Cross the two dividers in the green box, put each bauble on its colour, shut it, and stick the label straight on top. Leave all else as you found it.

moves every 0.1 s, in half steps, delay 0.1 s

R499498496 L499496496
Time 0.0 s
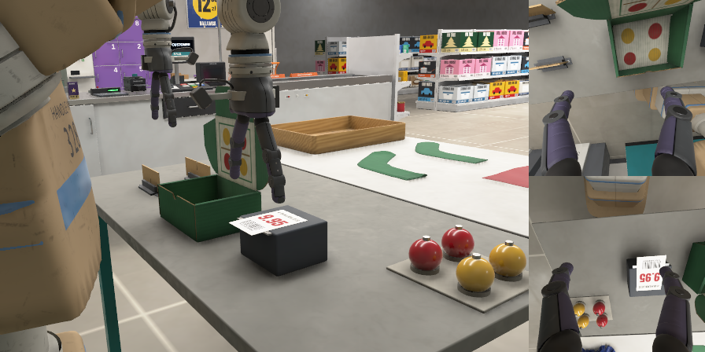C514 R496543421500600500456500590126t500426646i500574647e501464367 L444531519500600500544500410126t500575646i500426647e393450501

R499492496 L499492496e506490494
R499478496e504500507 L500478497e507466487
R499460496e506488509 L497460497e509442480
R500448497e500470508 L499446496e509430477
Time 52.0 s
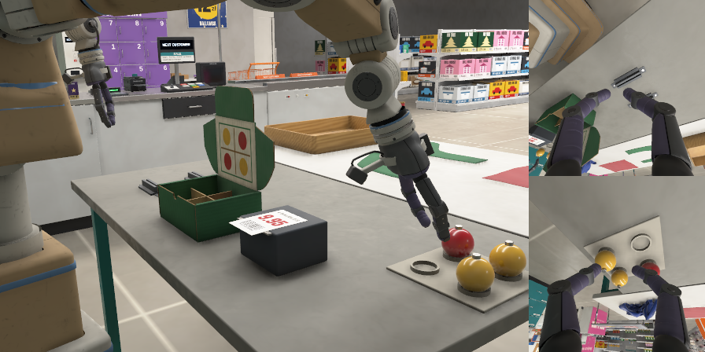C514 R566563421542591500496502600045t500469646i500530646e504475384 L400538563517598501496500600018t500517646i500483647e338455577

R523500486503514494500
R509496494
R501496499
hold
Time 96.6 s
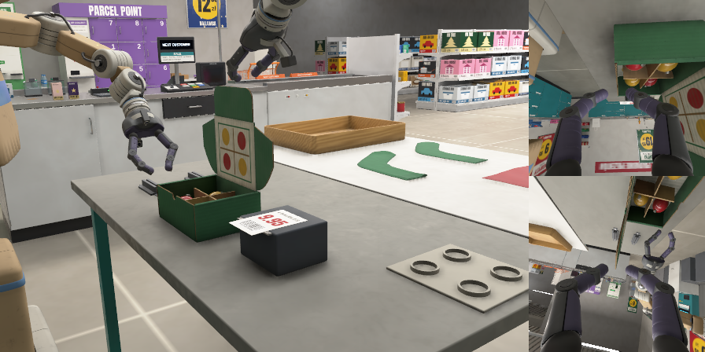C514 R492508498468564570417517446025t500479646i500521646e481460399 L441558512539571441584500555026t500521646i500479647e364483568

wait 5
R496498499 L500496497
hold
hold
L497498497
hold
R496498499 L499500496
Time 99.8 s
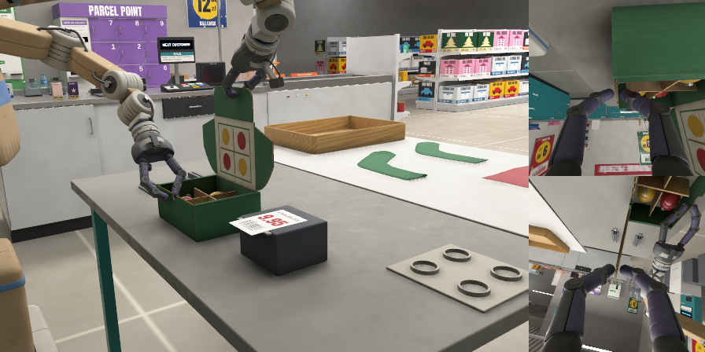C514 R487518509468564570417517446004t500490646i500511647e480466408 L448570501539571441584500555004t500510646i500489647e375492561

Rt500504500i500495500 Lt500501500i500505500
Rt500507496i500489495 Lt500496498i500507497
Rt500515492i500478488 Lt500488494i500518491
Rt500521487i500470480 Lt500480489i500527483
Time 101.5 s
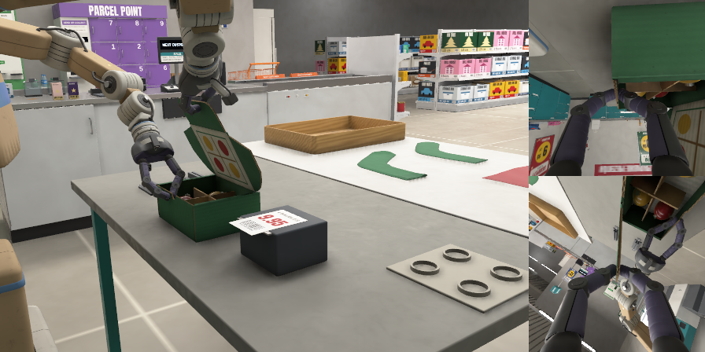C514 R466524496488553584430555455000t500494645i500507646e484473383 L448570501539571441584500555000t500507645i500494646e375492561

R483524489520500466500
R490526493521500465500
R497528497523500466500
R503530503521500465500
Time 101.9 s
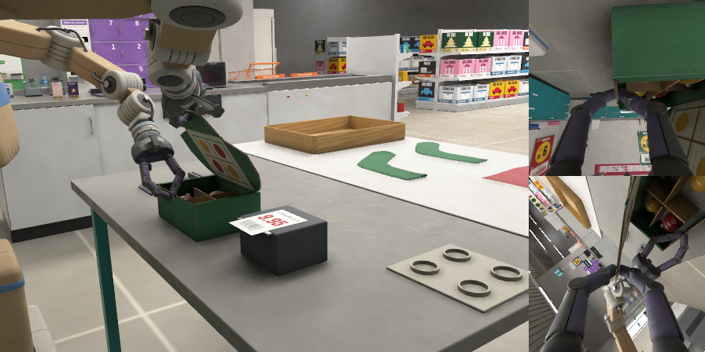C514 R463528493499541591446576465000t500494645i500507646e484484379 L448570501539571441584500555000t500507645i500494646e375492561

R508532506521500465500
R514534509523502463500e487570504
R518534510523502463500e484568510
R520534511523502463500
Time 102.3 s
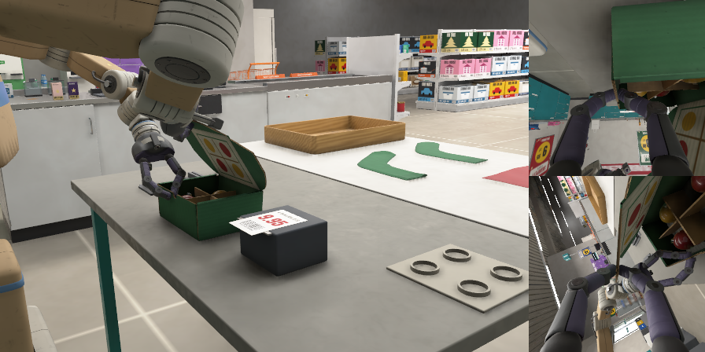C514 R465533495508523597470593480000t500494645i500507646e481497379 L448570501539571441584500555000t500507645i500494646e375492561

R520534511521502465500
R524534513523502463500
R525532514523502463500
R528534517523502463500
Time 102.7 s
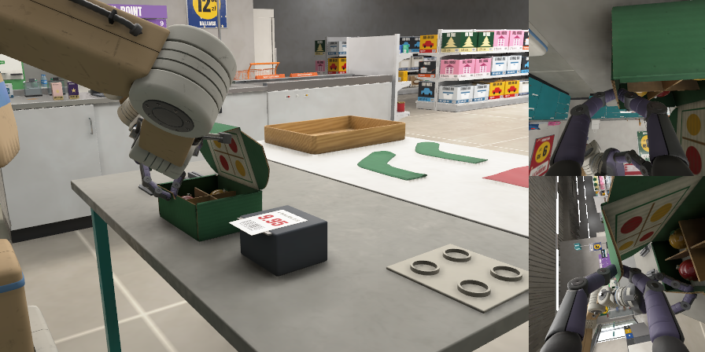C514 R469538497512507599490599494000t500494645i500508646e477510382 L448570501539571441584500555000t500507645i500494646e375492561

R528534517520502466500
R525528514514500475500
R518518510509500486500
R507502501494502506500
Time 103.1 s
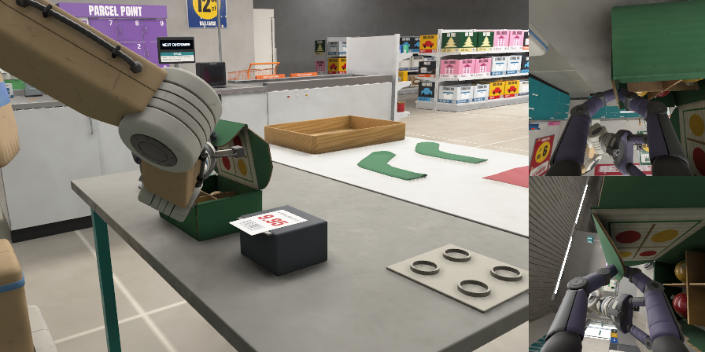C514 R474543501511491599511599508000t500494645i500508647e473517388 L448570501539571441584500555000t500507645i500494646e375492561

R494488494481502524500t500520489i500469480
R489478489477500534500
R487476490476500535500e528442480
R492472491476500535500
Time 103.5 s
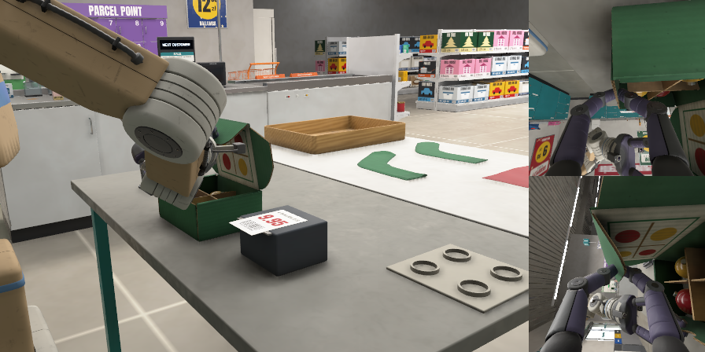C514 R473539500513506599492600495000t500494645i500508647e477509383 L448570501539571441584500555000t500507645i500494646e375492561

R494472494476498535500
R497470497477498537500
R499468499477500537500
R499470499477500534500
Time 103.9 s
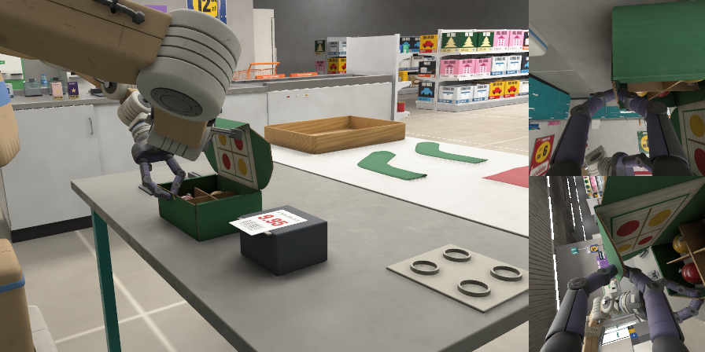C514 R472534500509522597471594482000t500495645i500508647e482497381 L448570501539571441584500555000t500507645i500494646e375492561

R499474499479500530500t500518490
R499480499484498521500
R499486499490500513500
R500492497494500508500
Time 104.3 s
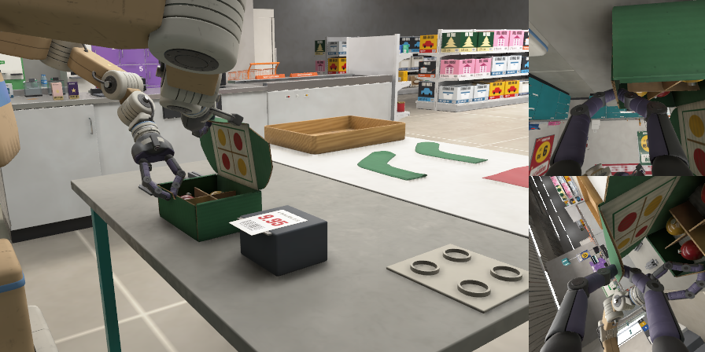C514 R472530499504535594455584471000t500495645i500508647e484488381 L448570501539571441584500555000t500507645i500494646e375492561

hold
hold
hold
Rt500510495i500483491 Lt500489495i500515493
Rt500499500i500499500 Lt500499500i500501500
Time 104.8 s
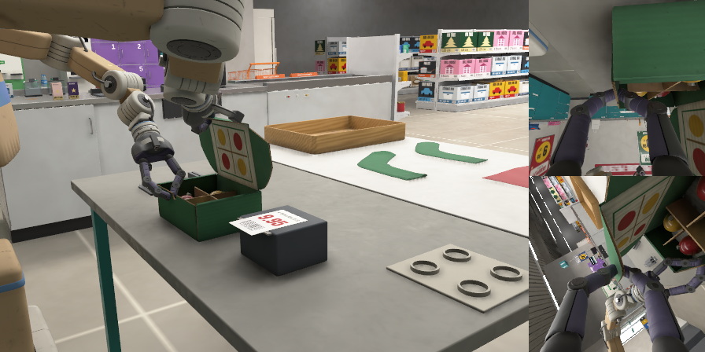C514 R472530499503536593453583470000t500494645i500509647e484487381 L448570501539571441584500555000t500508646i500493646e375492561

Rt500498500i500502500 Lt500502500i500498500
Rt500496500i500504500 Lt500504500i500496500
Rt500490500i500509499 Lt500509499i500490499
Rt500489500i500509499 Lt500511500i500490500
Ri500506500 Lt500507500i500493500
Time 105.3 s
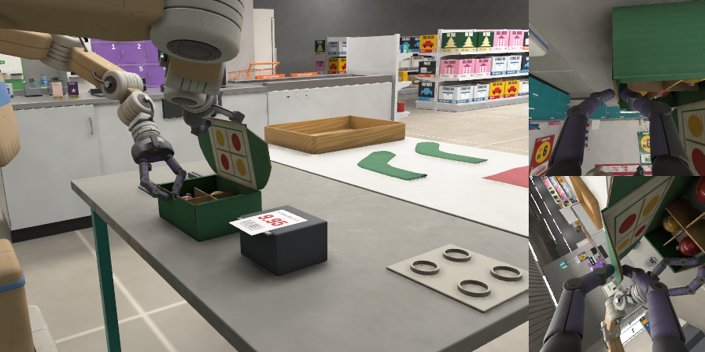C514 R472530499503536593452583469015t500484646i500516646e484487381 L448570501539571441584500555015t500516645i500485646e375492561

Rt500497500 Lt500502501
hold
hold
R497498500
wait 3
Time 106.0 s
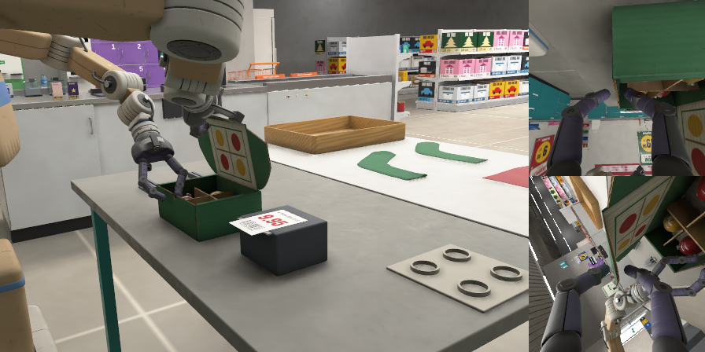C514 R472530499503536593453583469021t500481646i500519647e484487381 L448570501539571441584500555020t500519646i500482646e375492561

hold
R497496500
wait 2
R497498500
hold
R500498497t500496501i500503500 L496496501t500504500i500496501
R507496484 L491486511
R516496470 L484472521i500496500e486476514
R527496453t500499500 L479456535
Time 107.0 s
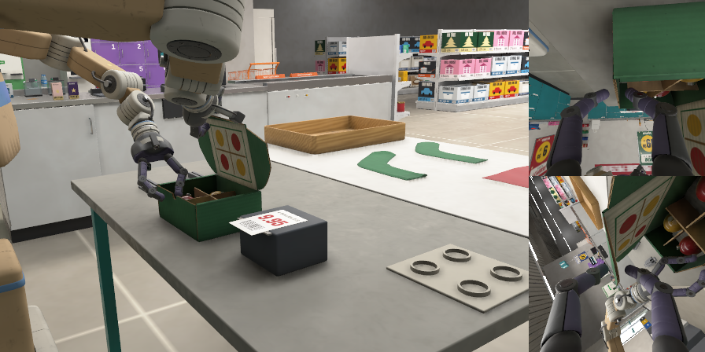C514 R473530498503536593452583469026t500478646i500521647e483487378 L447569503539571441584500555026t500522646i500480647e373490563

R536498442e493488445 L476446552500498500500
R539498437e490486442 L477442571500494500500
R538498439499500501500 L480438585500492500500
R534498452491502511500 L480436590499492501500
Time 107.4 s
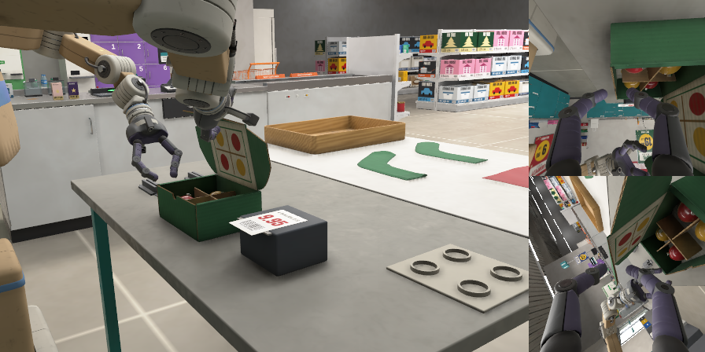C514 R482530484503536593452582469027t500478646i500521647e481484366 L442557517541571443582499558028t500522646i500478646e363482569

R531500466484506524500 L481436592499492501500
R530500473480508531500 L485438590500490500500
R530498476479508532500 L494440588500490500500
R530498476479508532500 L514444576500490500500
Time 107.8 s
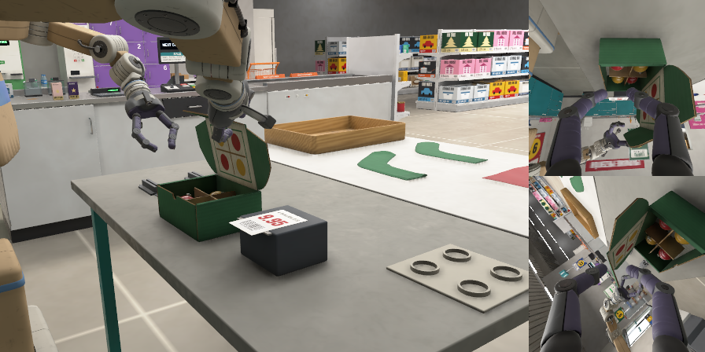C514 R488530479500546589438570464027t500477646i500522647e481479363 L440546534544571445578500563028t500522646i500478646e353475572

R531498475477508534500 L538448567500492500500
R530500473477508534500 L558456550501492501500
R528500475479508532500 L568464537501492501500
R528500478479508532500 L556474523500494500500
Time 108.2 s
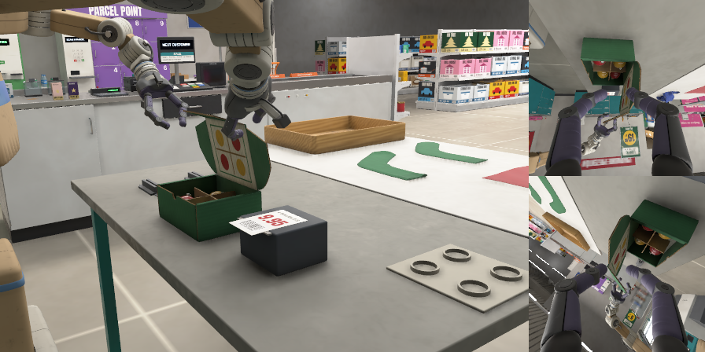C514 R494531474492558581422547459027t500477646i500522647e481475365 L448536547547571447574500567028t500522646i500478646e361470569

R528498483479508532500 L535484513501496499500
R525500494479508532500 L514492506
R524502507480508531500
R521506518480508528500
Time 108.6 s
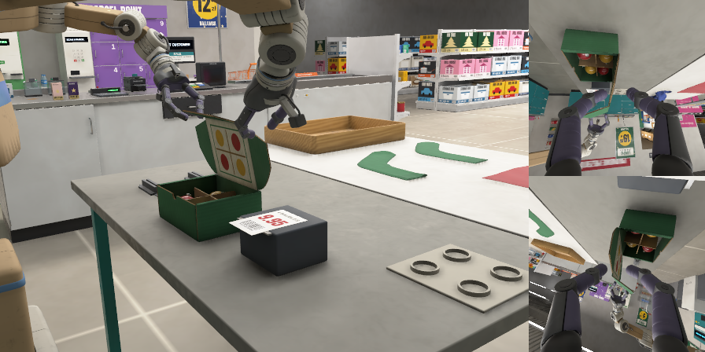C514 R500532471482567572411521458027t500477646i500522647e483472374 L455534550548571449573500569028t500522646i500478646e366470567

R517506523483508525500
R511504520487506518500
R506502511491504511500 L497496497
hold
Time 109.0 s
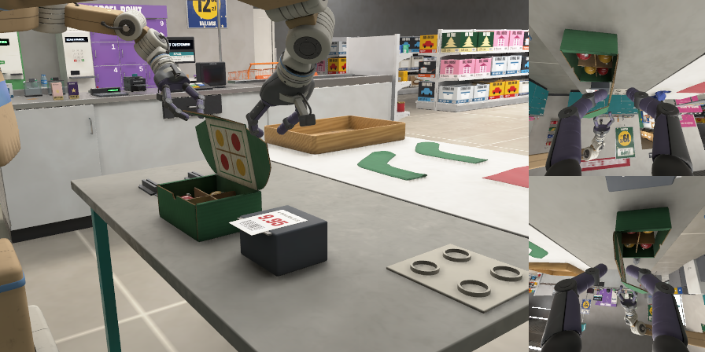C514 R503534475473570566408501462027t500477646i500522647e484471385 L455534550549571449573500569028t500522646i500478646e366470567

R497498500499500501500
hold
hold
R499496499
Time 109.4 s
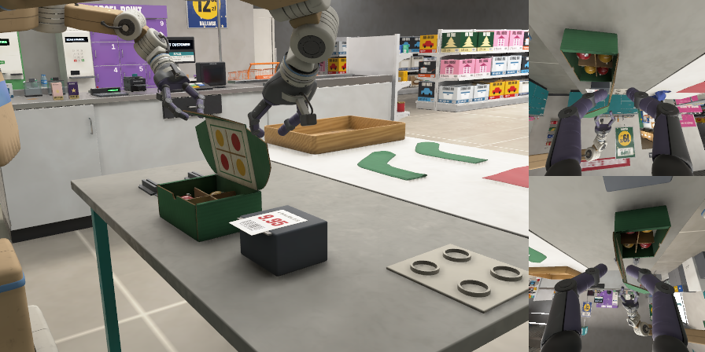C514 R504534476472571565408499462027t500477646i500522647e484471387 L455534550549571449572500569028t500522646i500478646e366470567

hold
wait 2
R494508511500498500500 L499510490500498500500
R490520524500494500500 L502522482500496500500
R487530535500494500500 L510532476
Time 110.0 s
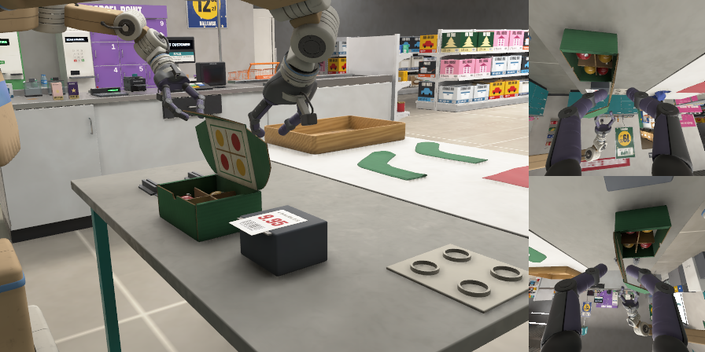C514 R503536478471571564408499460027t500477646i500522647e484472390 L456536548549571450572500570028t500522646i500478646e366471568

R484532538501496499500 L514534475500498500500
R484530530 L514526477
R487520521 L511518480
R490510510 L504508487
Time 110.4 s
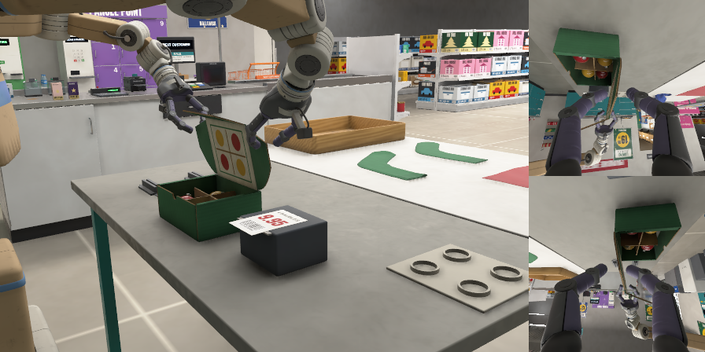C514 R501542484470571564409499458027t500477646i500522647e483476396 L459542545549571450571500570028t500522646i500478646e369475566

R496502501500500500500
hold
hold
hold
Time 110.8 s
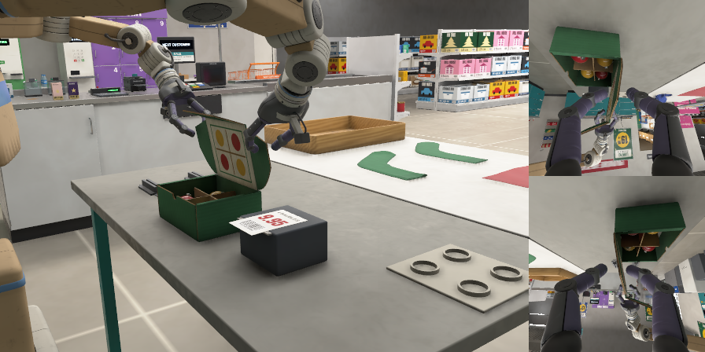C514 R500543485470571564409499458027t500477646i500522647e483477397 L459543544550571450571500570028t500522646i500478646e369475566

hold
hold
R496498496
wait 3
Rt500506500i500494500 Lt500494499i500504500
hold
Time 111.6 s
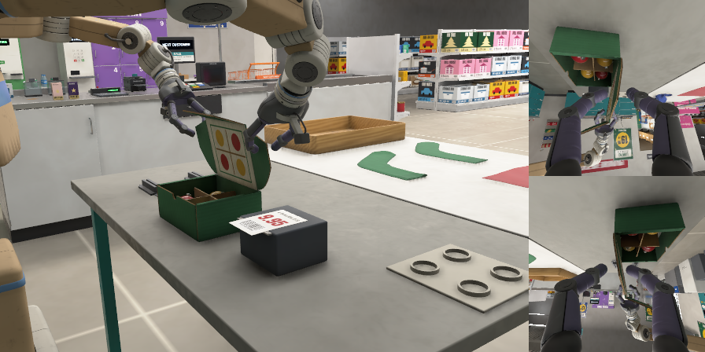C514 R500543485470571564409499458026t500479646i500521647e483477397 L459543544550571450571500570026t500521646i500479646e369475566

Rt500506500i500494500 Lt500494500i500504500
Rt500506500i500494500 Lt500496500i500504500
Rt500506500i500494500 Lt500496500i500504500
Rt500506500i500494500 Lt500495500i500504500
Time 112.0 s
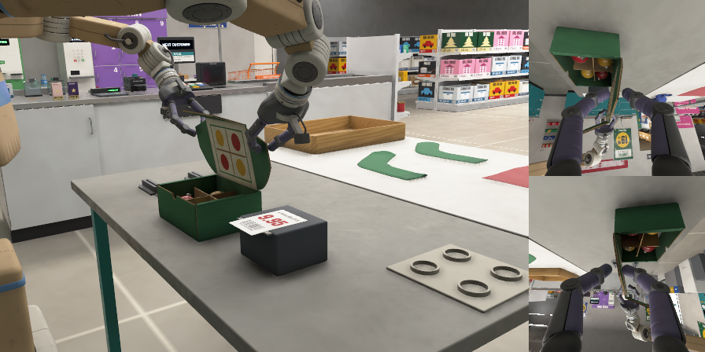C514 R500543485470571564409499458010t500487646i500513647e483477397 L459543544550571450571500570014t500514646i500484646e369475566

Rt500506500i500494500 Lt500496500i500504500
Rt500506500i500494500 Lt500496500i500504500
Rt500505500i500494500 Lt500495500i500504500
Rt500505497i500490495 Li500505500
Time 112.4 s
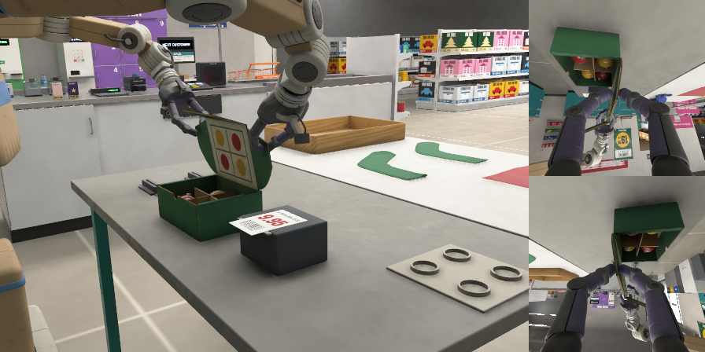C514 R500543485470571564409499458000t500492647i500509648e483477397 L459543544550571450571500570005t500509646i500488646e369475566

Rt500511494i500482490 Lt500495500i500505500
Rt500515491i500475485 Lt500501500i500502500
Ri500477487 Lt500495497i500508496
Rt500516492i500476487 Lt500489494i500517491
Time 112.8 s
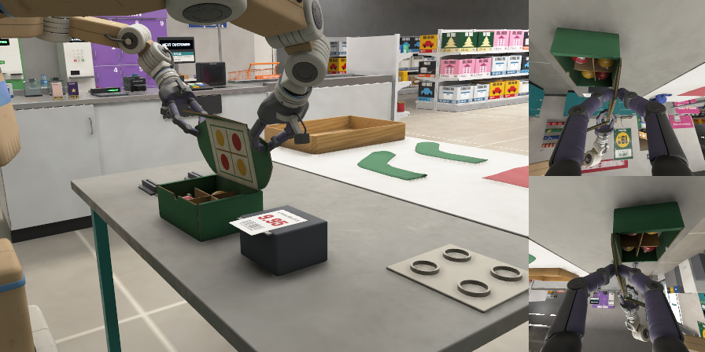C514 R500543485470571564409499458000t500493646i500507647e483477397 L459543544550571450571500570001t500508646i500490647e369475566

Lt500484492i500522488
hold
hold
hold
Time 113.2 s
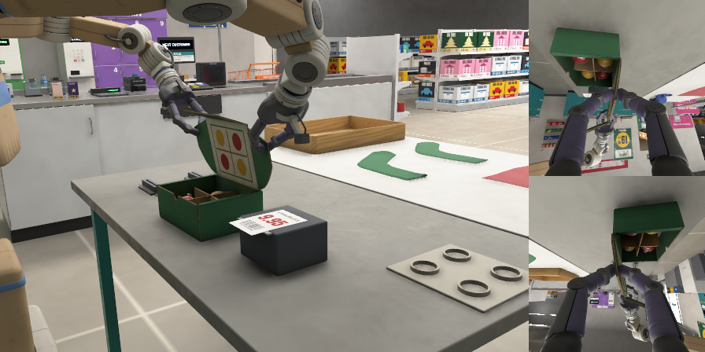C514 R500543485470571564409499458000t500493646i500507647e483477397 L459543544550571450571500570000t500506645i500491646e369475566

R492498494500506500500 L493498493500494500500
R483500491500512500500 L487500487500486500500e482498510
R470502487500522500500e504506451 L479502479500476500500e465504515
R462504484500532500500 L473504470500468500500
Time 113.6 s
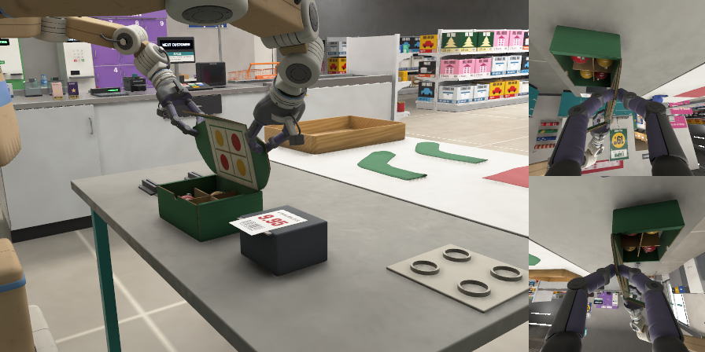C514 R498544484475571566406500466000t500493646i500507646e484477390 L458543542554571455564500577000t500506645i500491646e364475568

R455504488500538500500 L472506463499462499500
R453504493500538500500 L476504459499462499500
R450506501501538501500 L483506455499462499500
R452506505501538501500 L489506452500462500500
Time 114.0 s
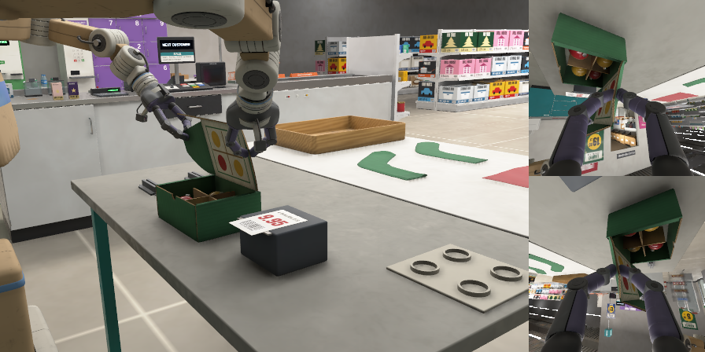C514 R489545482497571570400500496000t500494645i500507646e484480379 L453545534565571473538500592000t500505645i500491646e357478572

R453506510500538500500 L495506452500462500500
R456506515500538500500 L499506453500462500500
R457506520500538500500 L503506455500462500500
R460508522501536501500 L506506455499462499500e565500469
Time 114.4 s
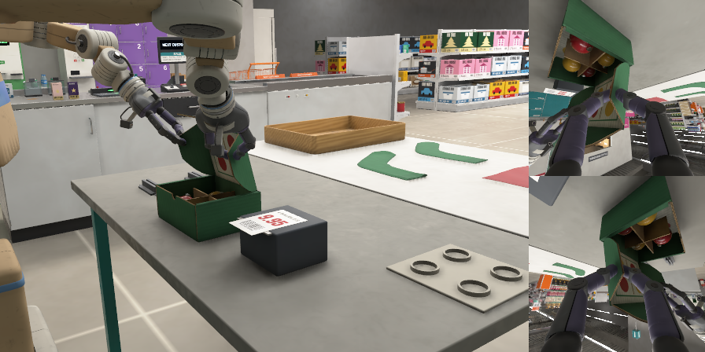C514 R483546484514571569402500521000t500494645i500508647e484482383 L452546527570571490515499599000t500505645i500491646e363480569

R463510520503532500500 L506510458499468499500
R462518513504524499500 L500516460499474496500
R463532500508508497500 L486530466500492489500
R465546487513494496500e493556467 L475544472500506486500i500524487
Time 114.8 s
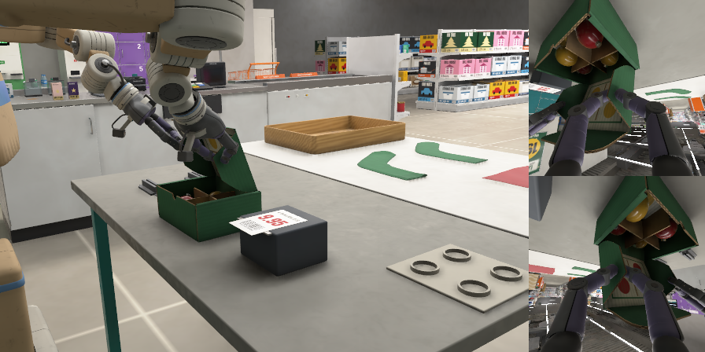C514 R477550485527568568407500537000t500494645i500509648e484487389 L452550521573568502497500600000t500505645i500490647e371483565

R469556480517486494500e488568442 L470556479500514483500
R476556481517482494500 L473556484499518482500
R485546484514484494500t500514493i500473484 L479546493499516484500
R492532489510488496500 L486532497500512489500
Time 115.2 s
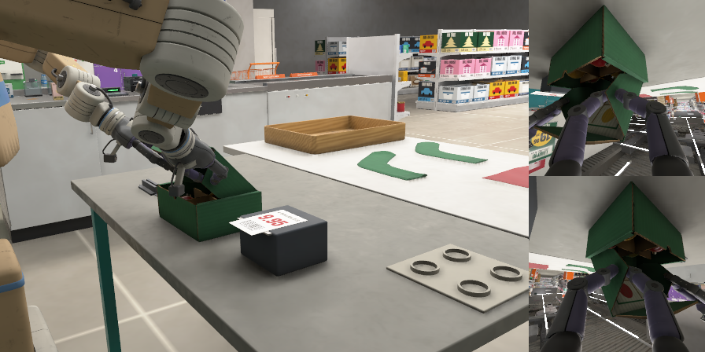C514 R473560482524560577404500530000t500494645i500510648e481499378 L447560519580560496505500600000t500505644i500489648e359497568

R494520494507492499500 L493518499500508494500t500488494i500525485
R496508499503494500500 L497506497500506497500
Rt500512494
L500500494
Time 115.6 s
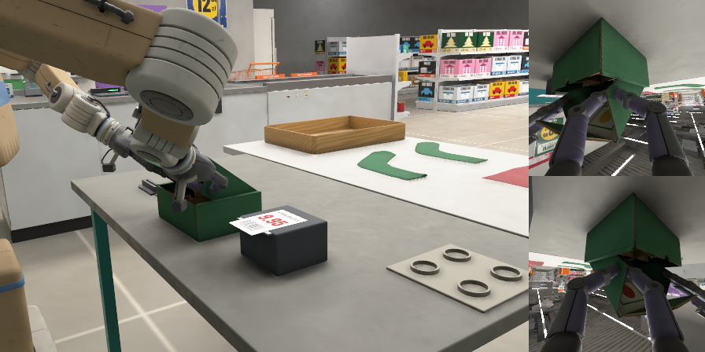C514 R472562481522557579404500527000t500495644i500510648e480502375 L446562519582557494507499600000t500505644i500489648e357500568

Rt500510496i500475485 Lt500491497i500520490
Rt500508497i500478488 Lt500497499i500507497
Rt500506499i500481490 Lt500501500i500499500
Rt500504499i500483491 Lt500503500i500497500
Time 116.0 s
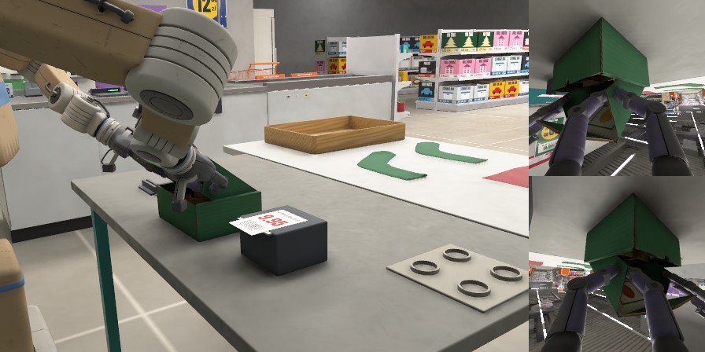C514 R472562481522557579404500527000t500494645i500510648e480502375 L446563519582557494508500600002t500506644i500487648e357500568

Rt500504499i500485492 Lt500505500i500495500
Rt500503499i500486492 Lt500517501i500487499
Ri500486493 Lt500520501i500489499
Ri500487493 Lt500519501i500493499
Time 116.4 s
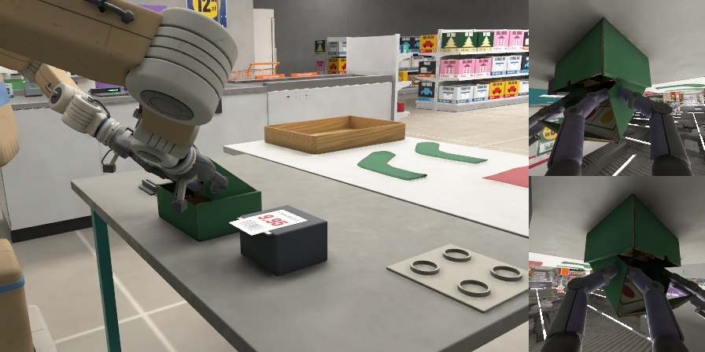C514 R472563481522557579404500527000t500494645i500510648e480502376 L446563518581558493508500600026t500520645i500478647e357500568

Rt500502500i500487494 Lt500506500i500499499
Ri500488494 Lt500498501
hold
hold
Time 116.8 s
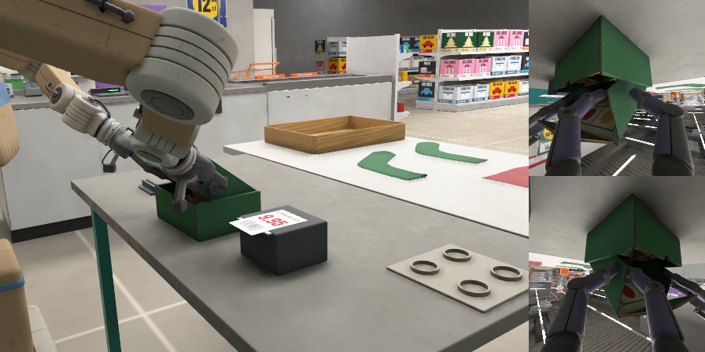C514 R472563481521557579404500526000t500494645i500510648e480502376 L446563518581558493509500600032t500525646i500477646e357500568

hold
Lt500499500
Rt500502500
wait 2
L486496491500502500500
L472496486500504500500e490498504
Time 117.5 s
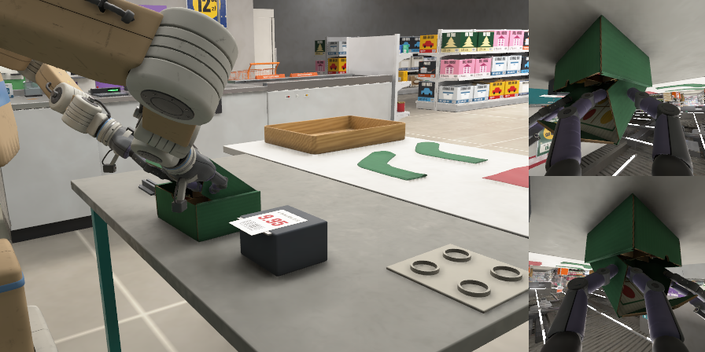C514 R472563481521557579404500526000t500494646i500510648e480502376 L446563518581558493509500600030t500523646i500477646e357500568

L460492486500508500500e479492510
L455486494503514500500
L453478515507524504500
L460472537510530507500
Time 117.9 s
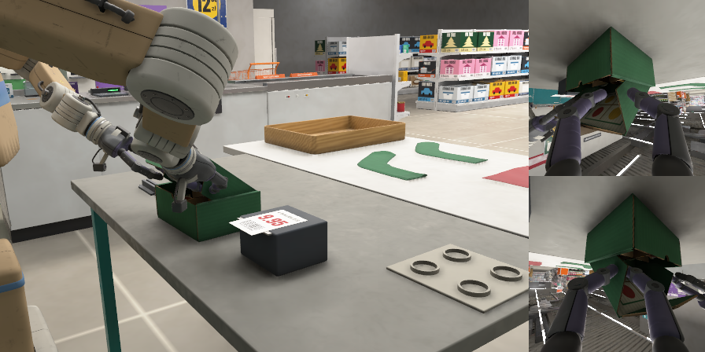C514 R472563481521557579404500526000t500494646i500510648e480502376 L438561516580558488516498599030t500523646i500477646e350497571

L493468549511534509500
L528468548513534510500
L556466548514534511500
L566468544513534510500e558442490
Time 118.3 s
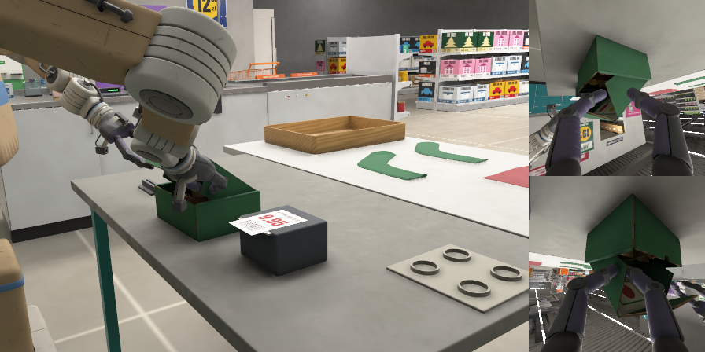C514 R472563481521557579404500526000t500494646i500510648e480502376 L439555526572564475539492592030t500523646i500477646e349483573

L569468541513534510500
L571468537514534509500
L569476522513532507500
L569484507510528507500
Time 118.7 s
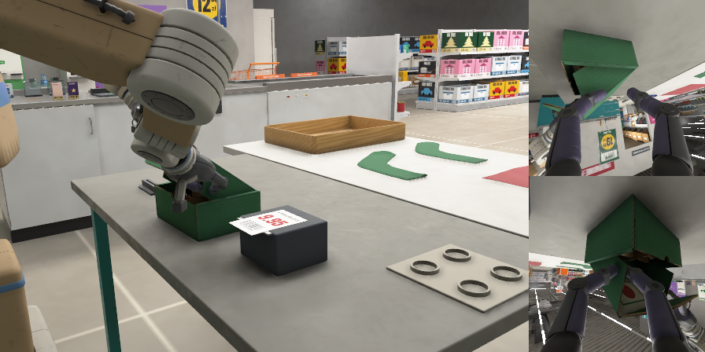C514 R472563481521558579403500526000t500494646i500510648e480502376 L453550534561571465561487578030t500523646i500477646e363475569

L571498483507518504500
L572508462
L572520442
L567524434
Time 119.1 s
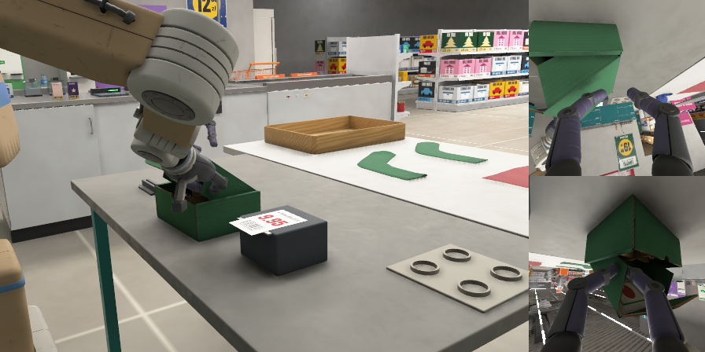C514 R472563481521558579403500526000t500494646i500510648e480502376 L468550530554574461570487570030t500523646i500477646e379476560

L553526437
L534522446
L517514460
L507510470
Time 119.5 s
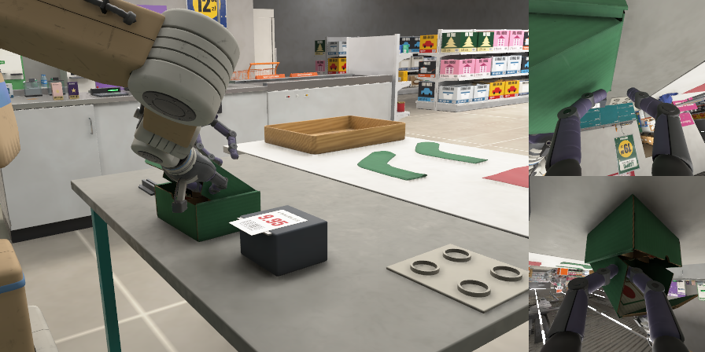C514 R472563481521557579403500526000t500494646i500511648e480502376 L479556517554574461569486571030t500523646i500477646e388481551

L501504484
hold
hold
hold
Rt500501500i500494498 Li500498501
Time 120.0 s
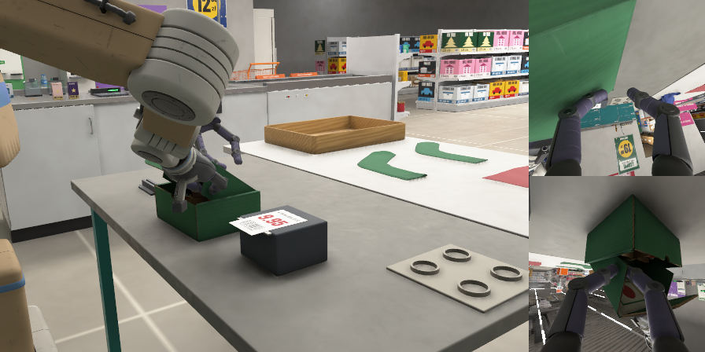C514 R472563481521558579403500526000t500494646i500511648e480502376 L479557515555574461569486571028t500523646i500478646e389482550

Rt500499500i500499500
Rt500498500i500502500
Rt500495500i500504499 Li500498501
Rt500489500i500509498
Rt500481500i500514497
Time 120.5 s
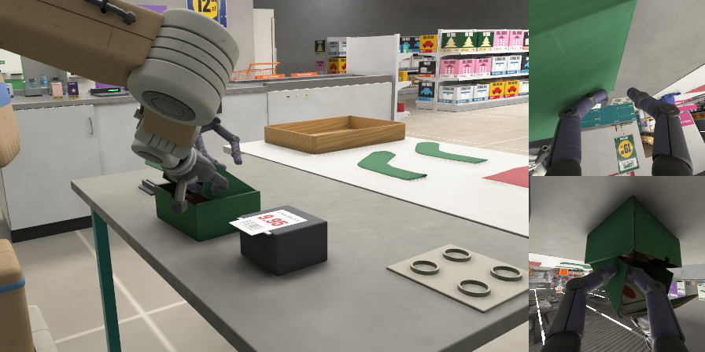C514 R472563481521558579403500526014t500486645i500517648e480502376 L479557515554574461569486571029t500523646i500478647e389482550

Rt500487501i500510499 Li500498500
Ri500505500
Li500497500
Rt500501500i500499500
hold
R497498500
hold
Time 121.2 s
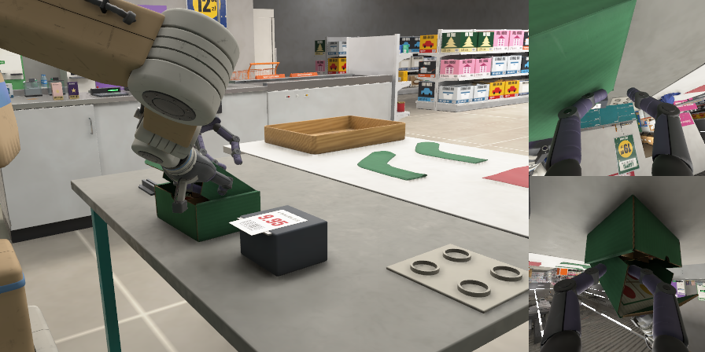C514 R472563481521558579403500526030t500477646i500524647e480502376 L479557515555574461569486571030t500523646i500477647e389482550

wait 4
R497496503
hold
hold
hold
R484498490500496500500
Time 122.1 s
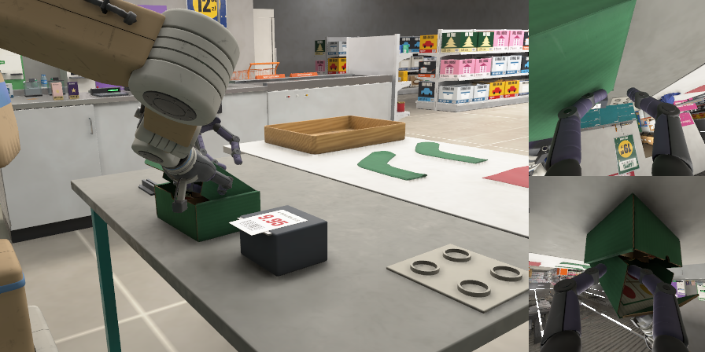C514 R472563481521558579403500526030t500477646i500524647e480502376 L479557515555574461569486571030t500523646i500477647e389482550

R475494480500492500500 Li500497500
R476488462497492500500
R485478450494492500500
R490460445492496503500
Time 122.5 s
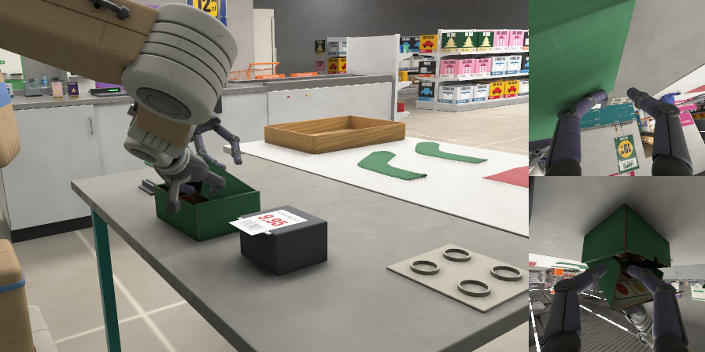C514 R468561474517559579402500521030t500477646i500524647e479499369 L479557515555574461569486571030t500523646i500477646e389482550

R486442449489498503500
R465430473486500503500e518426513
R445426501484500504500e528410571 Li500498501
R438440536484502504500e529404634
